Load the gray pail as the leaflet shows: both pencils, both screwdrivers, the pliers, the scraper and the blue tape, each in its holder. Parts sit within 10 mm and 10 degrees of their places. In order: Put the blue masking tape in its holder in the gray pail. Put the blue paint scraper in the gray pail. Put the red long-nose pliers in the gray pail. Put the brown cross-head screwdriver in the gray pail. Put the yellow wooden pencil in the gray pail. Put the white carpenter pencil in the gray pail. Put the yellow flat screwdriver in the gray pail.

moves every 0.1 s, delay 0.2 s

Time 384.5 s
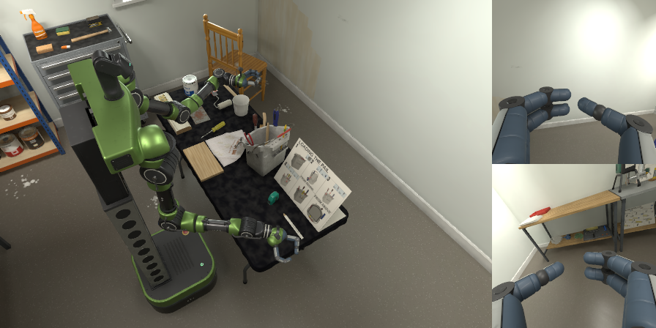C550 R553838400564536432424522440026t500478629i512521631m488521631e418820438 L520784652596497529529502404009t500514629i512488630m488488631e408794585

R519536525520498513500
R518534528520498514500
R517533530520498515500
R516531531519498515500
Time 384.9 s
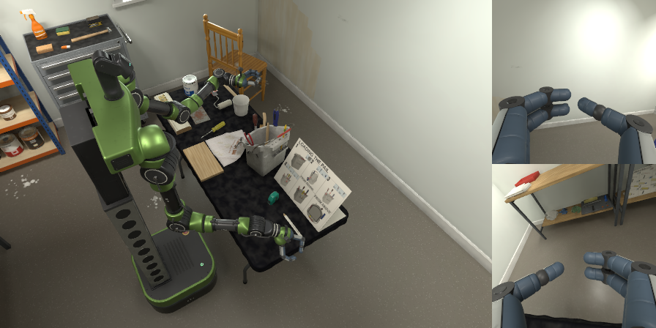C550 R560852409558560445421524443026t500478629i512521631m488521631e428820437 L520784652596497529529502404009t500514629i512488630m488488631e408794585

R514528533519498515500
R513526535518499515500
R512523536518499516500
R511521538517499517500
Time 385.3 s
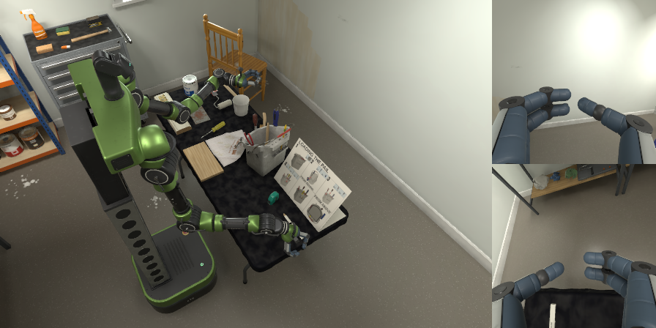C550 R565863421546580461418521447026t500478629i512521631m488521631e439819437 L520784652596497529529502404009t500514629i512488630m488488631e408794585

R509517539517498517500
R508514540517499517500
R506511540516499518500
R504508540515499518500
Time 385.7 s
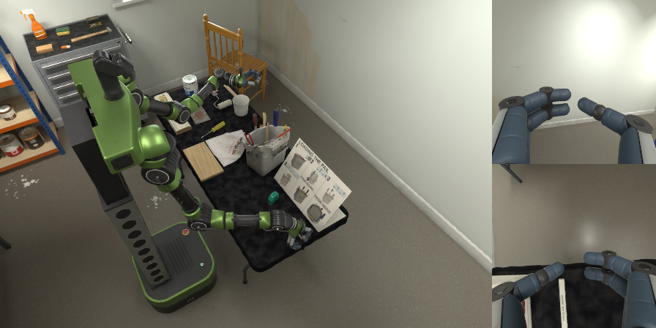C550 R568870435528594479415514450026t500478629i512521631m488521631e451816438 L520784652596497529529502404009t500514629i512488630m488488631e408794585

R502505536513499517500
R501502532511499514500
R500500524509499511500
R499499517506499508500
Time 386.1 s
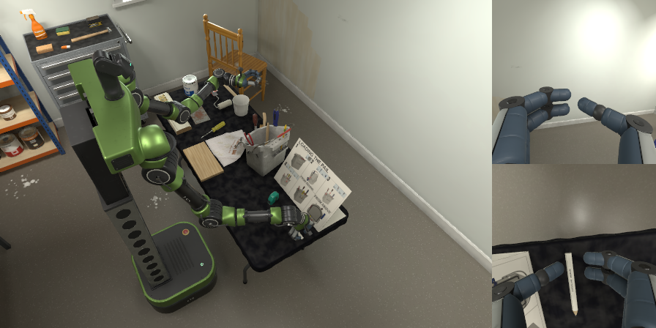C550 R569873448508600495413505450026t500478629i512521631m488521631e463811439 L520784652596497529529502404009t500514629i512488630m488488631e408794585

R498498509504499505500
R499498504
hold
hold
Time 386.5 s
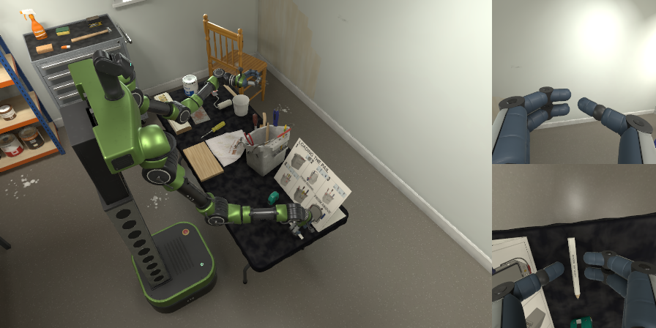C550 R569873453501600500414501450026t500478629i512521631m488521631e467809440 L520784652596497529529502404009t500514629i512488630m488488631e408794585

L499499499
hold
hold
R500500500
hold
hold
R499499500
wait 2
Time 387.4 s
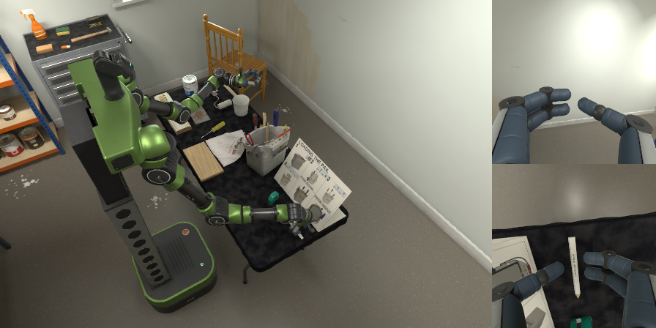C550 R569873453501600501414501449026t500478629i512521631m488521631e467809440 L520784652596497529529502404009t500514629i512488630m488488631e408794585

R500510500
R500522501
R501532502
R501535502
R500532501
R499526500
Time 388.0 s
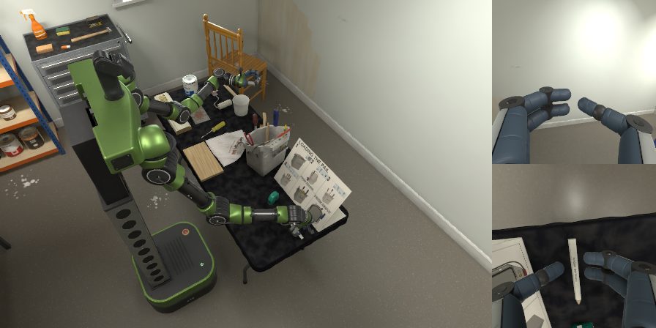C550 R570881454501600501414501449026t500478629i512521631m488521631e470808440 L520784652596497529529502404009t500514629i512488630m488488631e408794585

R499519499
R499514499
hold
hold
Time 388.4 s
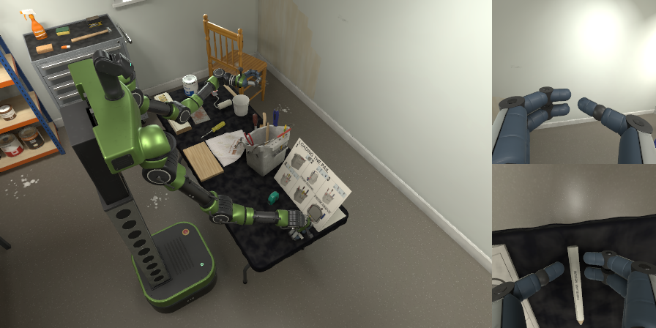C550 R570890454501600501414501449026t500478629i512521631m488521631e472806440 L520784652596497529529502404009t500514629i512488630m488488631e408794585

hold
Rt500499501
hold
Rt500503501i500496500m500496500
R498500499500500501500t500504501i500495500m500495500
R498499499i500495500m500495500
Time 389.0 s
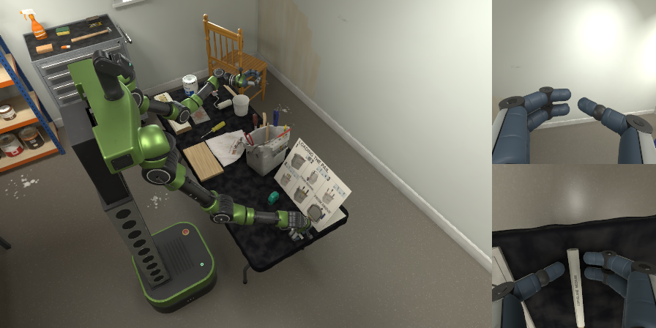C550 R570891454501600501414501449025t500479629i512521631m488521631e473806440 L519784652596496529529502404009t500514629i512488630m488488631e408794585

R498499499t500505500i500495500m500495500
Rt500505500i500495500m500495500
Rt500505500i500495500m500495500
Rt500505501i500495500m500495500
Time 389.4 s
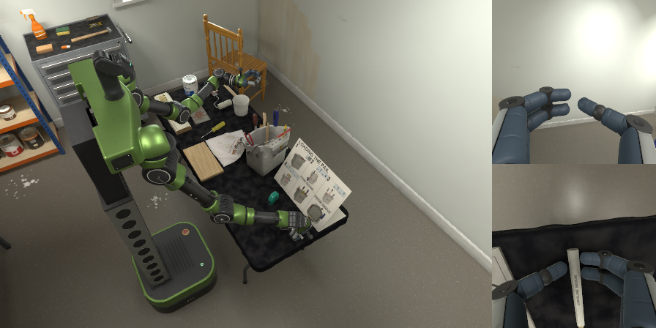C550 R570891454501600501414501449014t500484629i512515631m488515631e473806440 L520784652596496529529502404009t500514629i512488630m488488631e408794585

Rt500500501i500499499m500499499
Rt500503498i500497498m500497498
hold
R499499499t500504497i500496499m500497499
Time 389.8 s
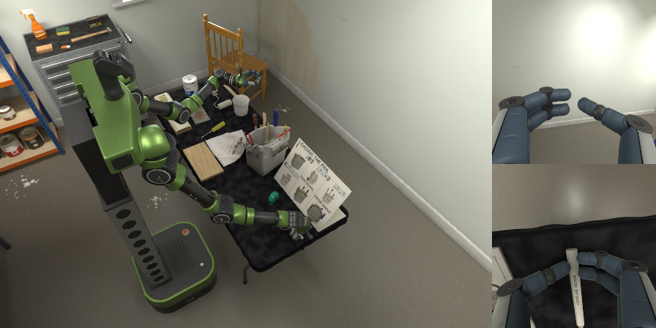C550 R570890454500600501414501449008t500487630i512512631m488512631e473806440 L519784652596496529529502404009t500514629i512488630m488487631e408794585

R499494499i500497499
R499489499t500503499
R500483500
R499479500
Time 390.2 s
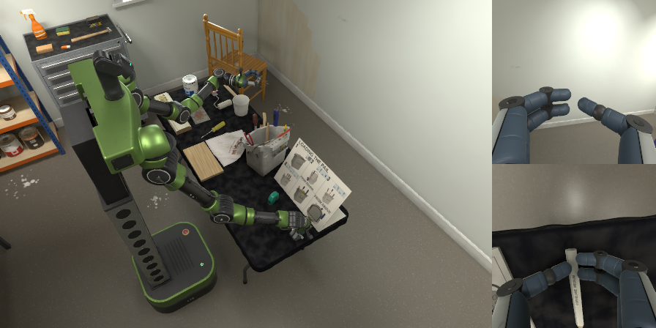C550 R570890454500600501414500449005t500488628i512511630m488511630e472806440 L520784652596497529529502404009t500514629i512488630m488487631e408794585

R499474500t500503498i500497498m500497498
R498471500t500504498i500496498m500496498
R499472500
R499477500t500505497i500495498
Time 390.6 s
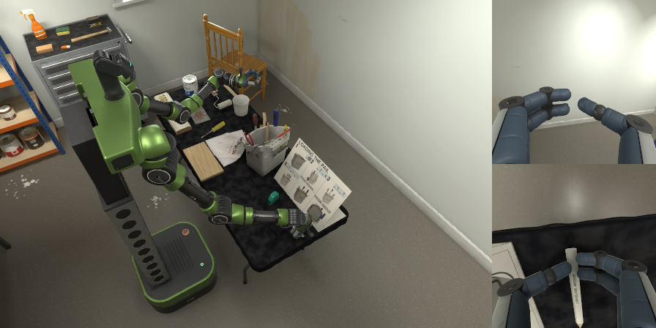C550 R570883454500600500414501449005t500488629i512511630m488511630e469808440 L520784652596496529529502404009t500514629i512488630m488488631e408794585

Rt500506497m500495498
R500494499t500506496
Rt500507496i500494497m500494497
hold
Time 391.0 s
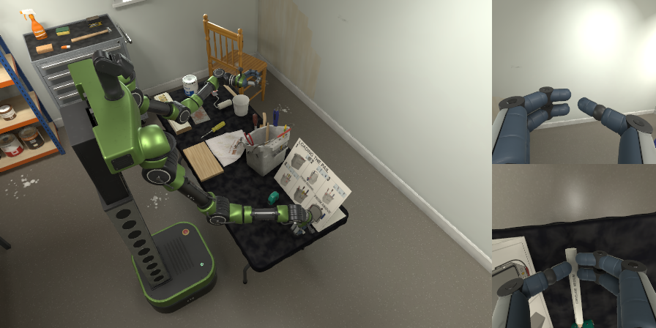C550 R570876454500600500414501449005t500488629i512511631m488511630e468808440 L520784652596496529529502404009t500514629i512488630m488487631e408794585

R499499500t500508495i500493496
hold
Rt500509495i500492496m500493496
hold
R499499500
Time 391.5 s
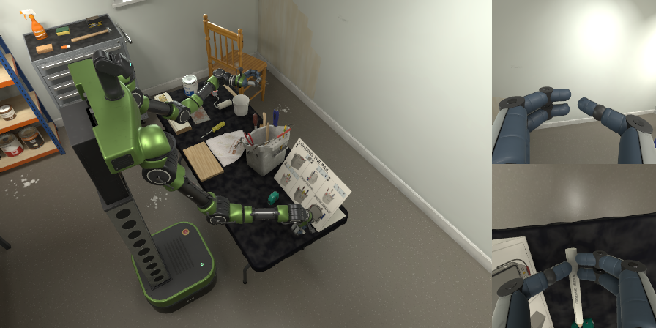C550 R570876454500600500414500449005t500488629i512511631m488511631e469808440 L520784652596496529529502404009t500514629i512488630m488488631e408794585

hold
hold
R497490494497498499500
R496480488493496498500
R495467482488494496500
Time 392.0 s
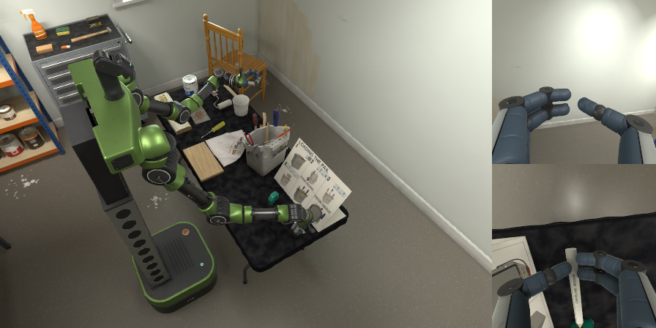C550 R570875454500600500414500449005t500488629i512510631m488511631e468808440 L520784652596497529529502404009t500514629i512488630m488488631e408794585

R496457480485493494500
R497448480483493492500
R498442481482494490500
R499439483482495488500
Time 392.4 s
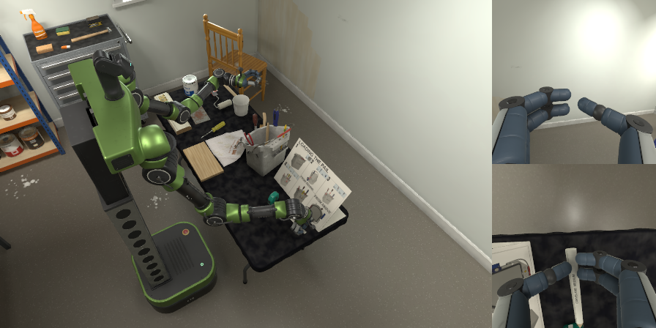C550 R569862447508598484418497443005t500488629i512510631m488511631e464811440 L520784652596496529529502404009t500514629i512488630m488488631e408794585

R500437485482496486500
R501436486483497485500
R501436486484498484500
R501436485485500483500
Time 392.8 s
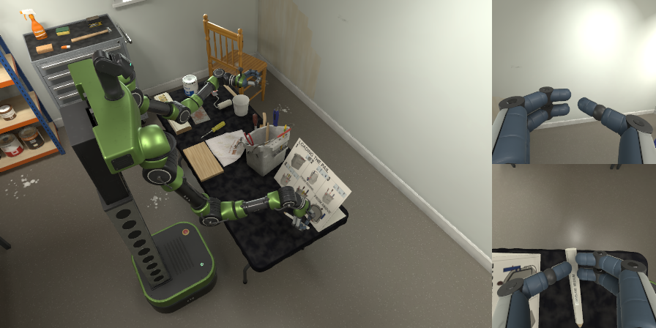C550 R569841441524591465421498439005t500488629i512510631m488511630e459813441 L520784652596496529529502404009t500514629i512488630m488487631e408794585

R500437484485501483500
R499437484485502482500
R498437482486503482500
R497438482487503481500
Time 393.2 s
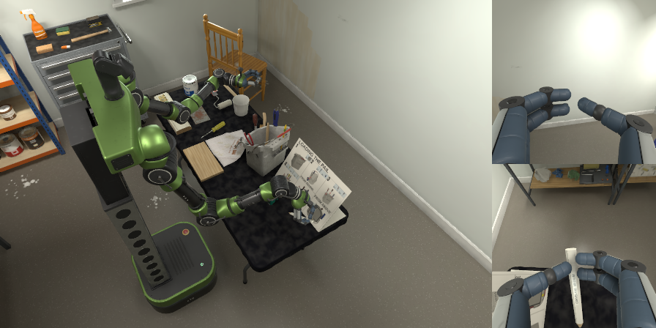C550 R570818436541576450421503439005t500488629i512510631m488510630e456814442 L520784652596496529529502404009t500514629i512488630m488488631e408794585

R496438481487504481500
R495439481487504481500
R494440482487505481500
R493441483487504481500
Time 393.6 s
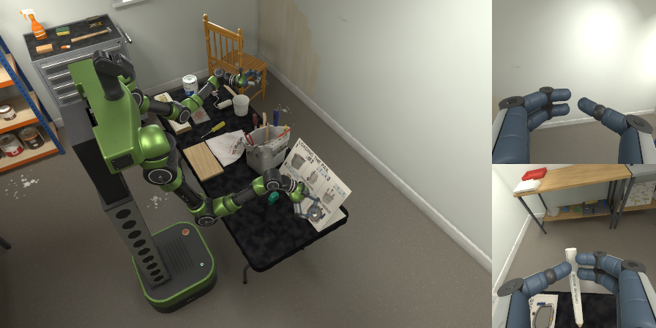C550 R570796429554557438420512441005t500488629i512510631m488510630e454815442 L520784652596496529529502404009t500514629i512488630m488488631e408794585

R492441484487504481500
R491442486487504481500
R490445488488504482500
R491451492489503484500
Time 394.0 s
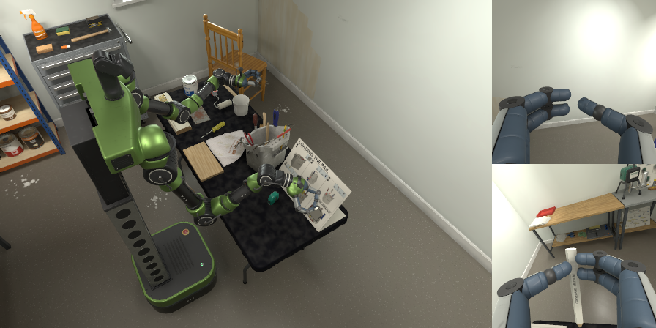C550 R568776423561534429421521442005t500488629i512510631m488510630e453815442 L520784652596496529529502404009t500514629i512488630m488487631e408794585

R492458494490503486500
R493468496492502489500
R494477497494501492500
R496487498497500495500
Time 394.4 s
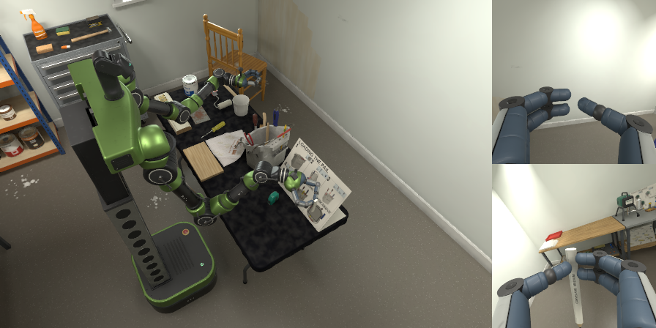C550 R565760421563514424423528442005t500488629i512510631m488510630e453815443 L520784652596496529529502404009t500514629i512488630m488488631e408794585

hold
hold
hold
hold
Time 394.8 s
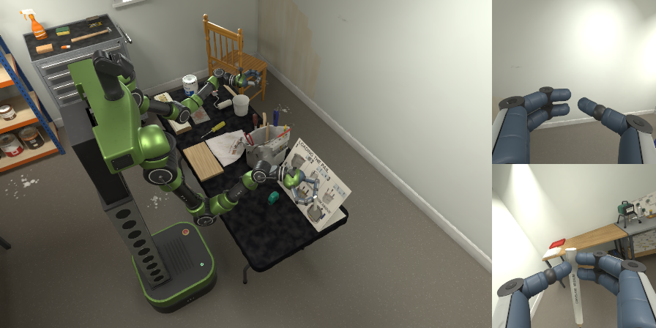C550 R564757421563509423425530441005t500488629i512510631m488510630e453815443 L520784652596496529529502404009t500514629i512488630m488488631e408794585

hold
hold
R499500498
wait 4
B503504503
B507512507
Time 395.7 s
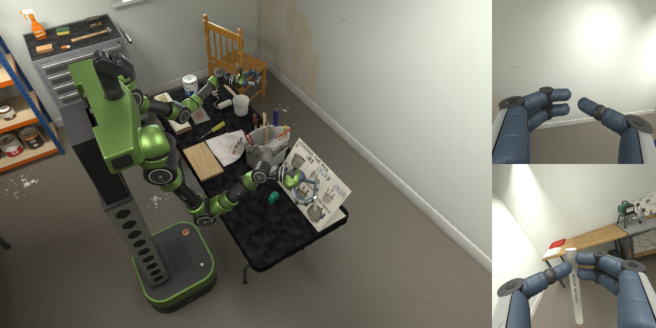C550 R564757421563509423425530441005t500488629i512510631m488510630e453815443 L520784652596496529529502404009t500514629i512488630m488487631e408794585

B513522512
B518531517
B523539522
R498498505499501500500 B527546526
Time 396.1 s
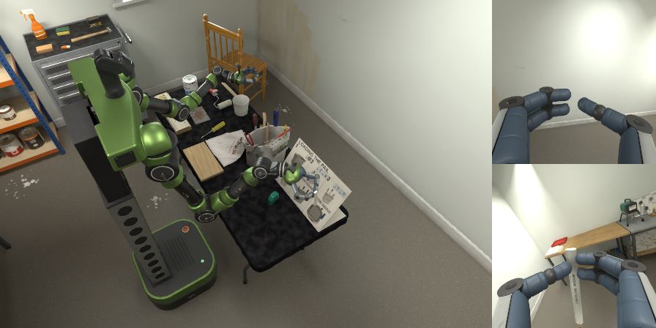C550 R566757434566510425427530439005t500488629i512510631m488511630e454815454 L514784664595496532532502405009t500514629i512488630m488488631e404794595

B530552529
B533557532
B534560534
B535561535
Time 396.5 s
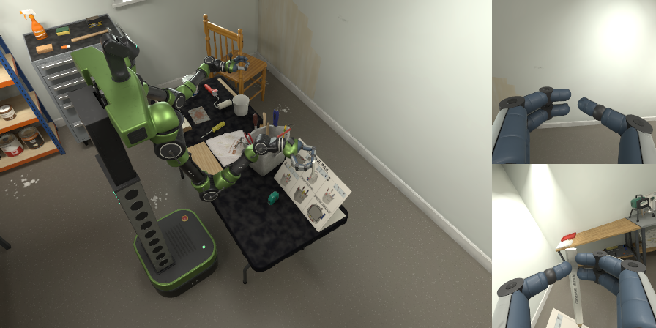C550 R569757475571509430431529434005t500488629i512510631m488510630e455815484 L498784699592497540540502408009t500514629i512488630m488488631e394794620

B535562536
B535562535
B534559534
B532555531
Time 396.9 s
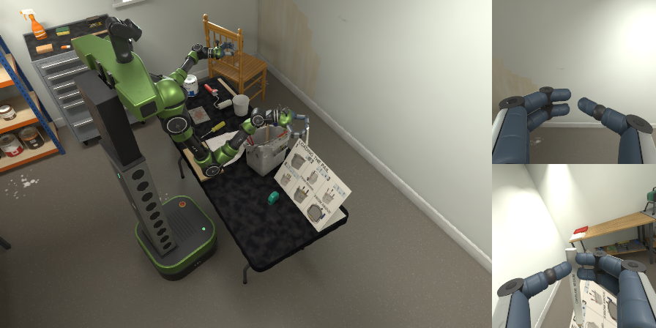C550 R567757524578509438438529427005t500488629i512510631m488510630e453815521 L474784740587497549549502413009t500514629i512488630m488487631e379794650

B529550529
B526544525
B521536521
B517528516
